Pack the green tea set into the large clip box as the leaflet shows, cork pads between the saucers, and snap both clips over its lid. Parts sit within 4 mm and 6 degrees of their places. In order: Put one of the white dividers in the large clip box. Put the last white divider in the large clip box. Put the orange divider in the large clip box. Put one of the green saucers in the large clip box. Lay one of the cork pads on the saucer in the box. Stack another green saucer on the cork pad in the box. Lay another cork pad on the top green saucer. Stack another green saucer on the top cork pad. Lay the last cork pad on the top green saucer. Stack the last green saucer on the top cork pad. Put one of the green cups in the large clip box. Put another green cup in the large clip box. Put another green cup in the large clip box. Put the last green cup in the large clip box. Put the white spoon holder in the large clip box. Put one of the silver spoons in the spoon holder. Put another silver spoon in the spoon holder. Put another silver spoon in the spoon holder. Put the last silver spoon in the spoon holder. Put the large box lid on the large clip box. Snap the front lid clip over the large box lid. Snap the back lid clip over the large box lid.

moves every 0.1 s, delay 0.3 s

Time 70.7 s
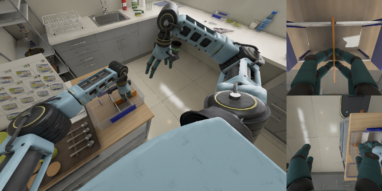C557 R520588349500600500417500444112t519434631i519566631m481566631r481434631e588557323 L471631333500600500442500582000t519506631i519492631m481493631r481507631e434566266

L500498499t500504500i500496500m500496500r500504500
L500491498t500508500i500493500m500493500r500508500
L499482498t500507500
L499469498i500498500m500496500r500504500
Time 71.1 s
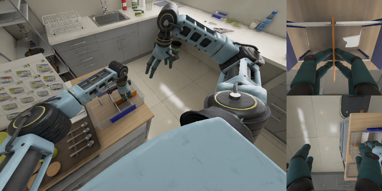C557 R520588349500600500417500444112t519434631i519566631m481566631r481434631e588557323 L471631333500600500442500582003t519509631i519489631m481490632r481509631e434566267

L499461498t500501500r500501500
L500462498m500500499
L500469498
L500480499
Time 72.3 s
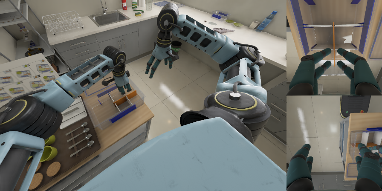C557 R520588349500600500417500444112t519434631i519566631m481566631r481434631e588557323 L471614333500600500442500582015t519516631i519485631m481484631r481516631e431559267

Lt500551479i500444478m500443478r500557478
Lt500531481i500466481
hold
hold
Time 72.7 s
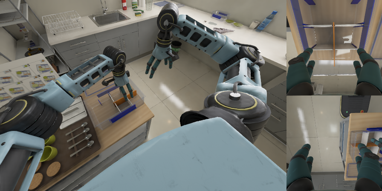C557 R520588349500600500417500444112t519434631i519566631m481566631r481434631e588557323 L471614333500600500442500582112t519581623i519420624m481420624r481579624e431559267

hold
L492499493500501499500t500487509i500513509m500513508r500487508
L482498487500503499500i500514509m500513508
L467498478500506500500t500488507
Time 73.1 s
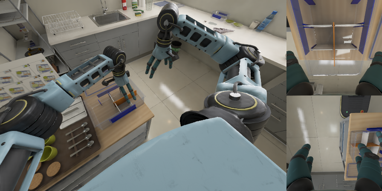C557 R520588349500600500417500444112t519434631i519566631m481566631r481434631e588557323 L471614333500600500442500582112t519595613i519405613m481406613r481594613e431559267

L454497470500509500500t500490506i500509505m500511507r500490506
L442497462499511500500t500490506i500510506m500511507r500489506
L435496457499512500500t500494503m500511507r500492505
L431496455499513500500t500495503m500506503r500495503
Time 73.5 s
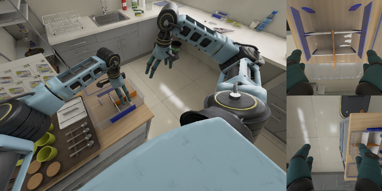C557 R520588349500600500417500444112t519434631i519566631m481566631r481434631e587557323 L462614327500600501447499585112t519579623i519419622m481420622r481580622e420559263

L429496454499513500500t500497502i500505503m500504502r500496502
L429496454499513500500r500496502
L429496453499513500500i500505502m500505502r500496502
L429497454499514501500t500490504i500517506m500518506r500483506
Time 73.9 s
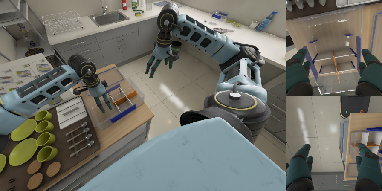C557 R520588349500600500417500444112t519434631i519566631m481566631r481434631e588557323 L440613313500600501460499592112t519571628i519428627m481430628r481572627e399559247

L429499454499514501500t500497501i500504502m500503501r500498501
L429503454499513501500t500501500i500497499m500495498r500503499
L429507454499513500500m500491497
L430511454499513500500
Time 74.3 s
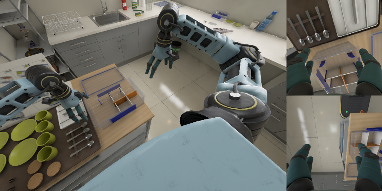C557 R521588349500600500417500444112t519434631i519566631m481566631r481434631e588557323 L417612298500600501475499597110t519565631i519438632m481440632r481562632e386558227

L430514454499513501500
L431516455499513501500
L431517455499513501500
L432517455499513501500
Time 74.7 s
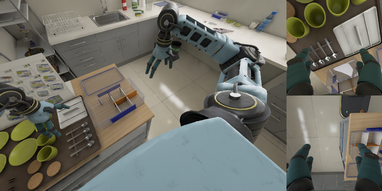C557 R521588349500600500417500444112t519434631i519566631m481566631r481434631e588557323 L393615283501600501490499600112t519569629i519432630m481431630r481568629e382558206

L432517456500513501500
L436516458500512501500
L442515462500511501500e503496481
L455511470500509501500
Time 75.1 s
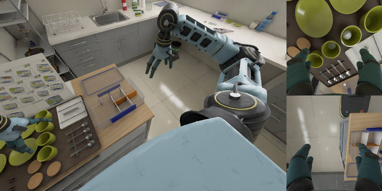C557 R521588349500600500417500444112t519434631i519566631m481566631r481434631e588557323 L370621268501600500506500600112t519569629i519431629m481431629r481569629e382558192

L467508478500506501500
L481504487
hold
hold
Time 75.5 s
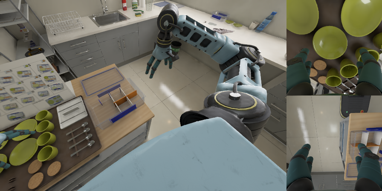C557 R521588349500600500417500444112t519434631i519566631m481566631r481434631e588557323 L353626257501600500517500599112t519569629i519431629m481431629r481569629e383557187

hold
hold
hold
hold
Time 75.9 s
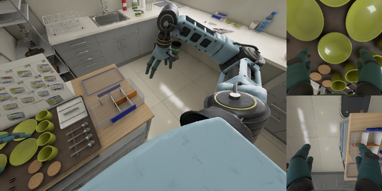C557 R521588349500600500417500444112t519434631i519566631m481566631r481434631e588557323 L351627255500600500518500598112t519569629i519431629m481431629r481569629e383557187

L502499500
hold
hold
hold
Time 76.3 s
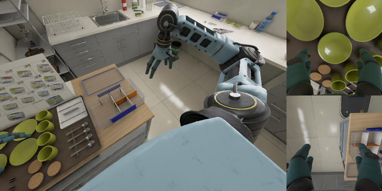C557 R521588349500600500417500444112t519434631i519566631m481566631r481434631e588557323 L351627255500600500518500598112t519569629i519431629m481431629r481569629e383557187

L501507500
L501516500
L501526499
L501531499
